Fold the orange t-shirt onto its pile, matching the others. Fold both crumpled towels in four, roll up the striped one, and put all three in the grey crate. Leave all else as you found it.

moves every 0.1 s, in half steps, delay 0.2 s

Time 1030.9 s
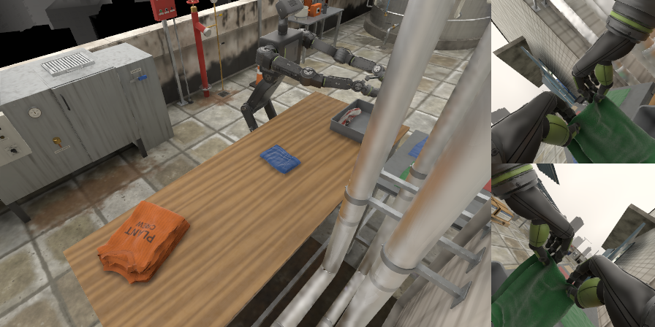C543 R705715604555579474577440480001t517543623i522560627m504558626r488551622l472553609e587685642 L719715618527579445481560577002t517457622i518438627m504441626r487448621l473447609e659690725

hold
hold
hold
hold
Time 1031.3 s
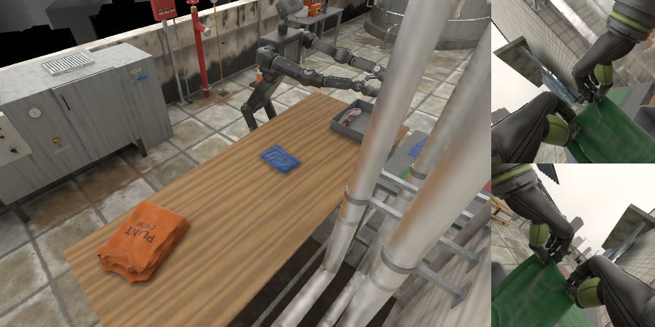C543 R705715604555579474577440480001t517543623i522560627m504558626r488551622l472553609e587685642 L719715618527579445480560577002t517457622i518438627m504441626r487448621l473447609e659690725

hold
hold
hold
hold
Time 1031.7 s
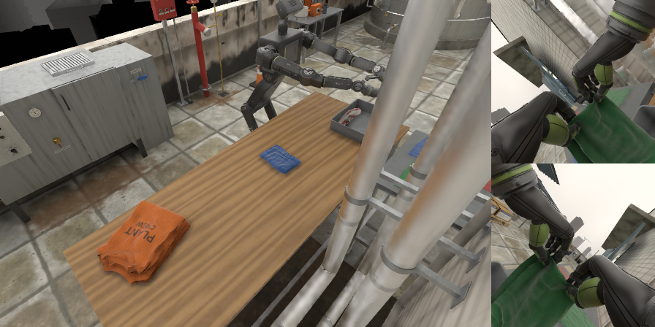C543 R705715604555579474577440480001t517543623i522560627m504558626r488551622l472553609e587685642 L719715618527579445480560577002t517457622i518438627m504441626r487448621l473447609e659690725

hold
hold
hold
hold
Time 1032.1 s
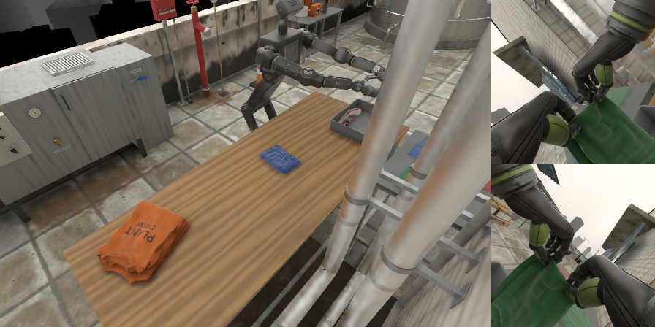C543 R705715604555579474577440480001t517543623i522560627m504558626r488551622l472553609e587685642 L719715618527579445481560577002t517457622i518438627m504441626r487448621l473447609e659690725

hold
hold
hold
hold
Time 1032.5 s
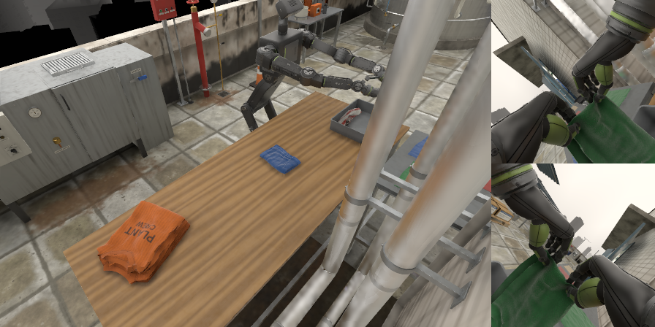C543 R705715604555579474577440480001t517543623i522560627m504558626r488551622l472553609e587685642 L719715618527579445480560577002t517457622i518438627m504441626r487448621l473447609e659690725

hold
hold
hold
hold
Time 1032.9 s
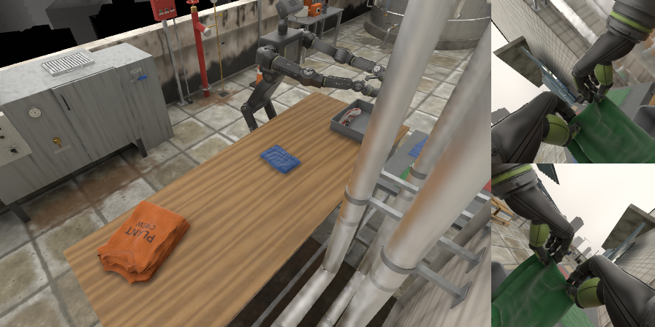C543 R705715604555579474577440480001t517543623i522560627m504558626r488551622l472553609e587685642 L719715618527579445481560577002t517457622i518438627m504441626r487448621l473447609e659690725

hold
hold
hold
hold
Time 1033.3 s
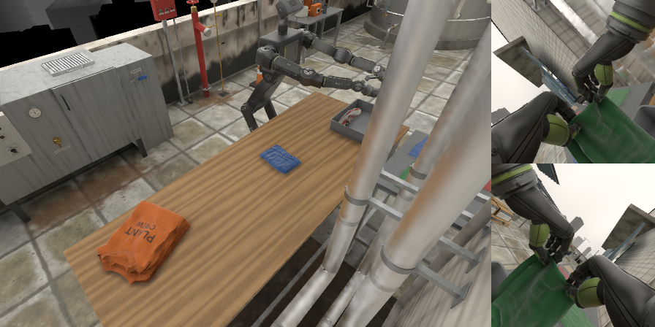C543 R705715604555579474577440480001t517543623i522560627m504558626r488551622l472553609e587685642 L719715618527579445480560577002t517457622i518438627m504441626r487448621l473447609e659690725

hold
hold
hold
hold
hold
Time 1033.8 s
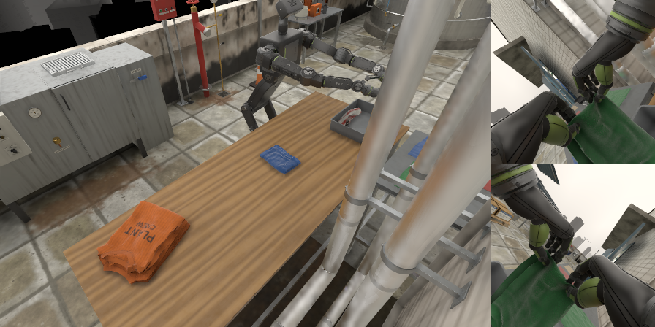C543 R705715604555579474577440480001t517543623i522560627m504558626r488551622l472553609e587685642 L719715618527579445480560577002t517457622i518438627m504441626r487448621l473447609e659690725

hold
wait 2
R496500501496500496500 L497498500497500497500
R499504499493500493500 L500502497493500493500
R499512499489500491500 L499512496491500490500
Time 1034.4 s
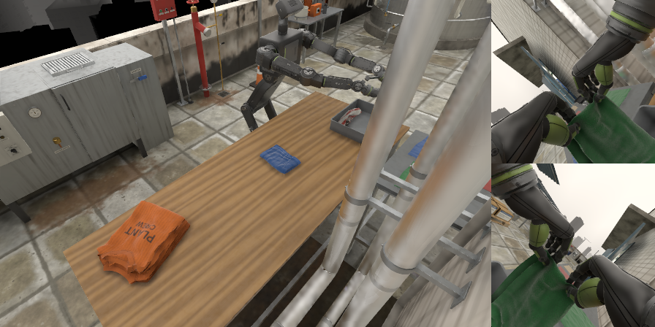C543 R705715604555579473577439480001t517543623i522560627m504558626r488551622l472553609e587685642 L720715618527579445481560577002t517457622i518438627m504441626r487448621l473447609e659690725

R496520501488500489500 L499520499487498488500
R491530508 L493526504
R485534513e494534502 L489528512
R480528520503500503500e477542483 L483522517504500502500
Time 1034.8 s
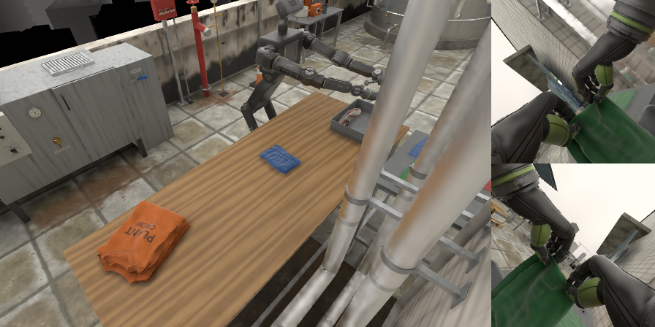C543 R707720603560573468573433485000t517544623i522560627m504558626r488551622l472553609e590688648 L721720617532573439485567572002t517457622i518438627m504441626r487448621l473447609e655694721

R475522520505500506500 L477520523508500506500
R472520522507500507500 L472520525509500508500
R472520525509500508500e472522474 L472518525508500509500
R473522527509500508500 L472520525508500509500e523496535
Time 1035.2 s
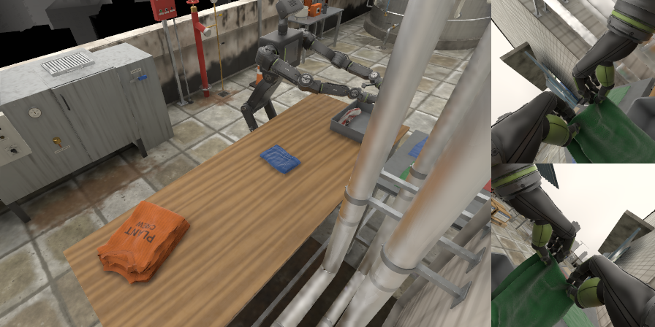C543 R703725606558576470575436482000t517544623i522560627m504558626r488551622l472553609e583698643 L718726620530576443483563576002t517457622i518438627m504441626r487448621l473447609e658699729

R475524523508500509500t500511496i499488496 L473522524508500509500
R476524521509498510500t500510496 L475520523508500509500
R479524521511498509500 L475522523509500510500
R478522520509500508500 L476520521509500510500
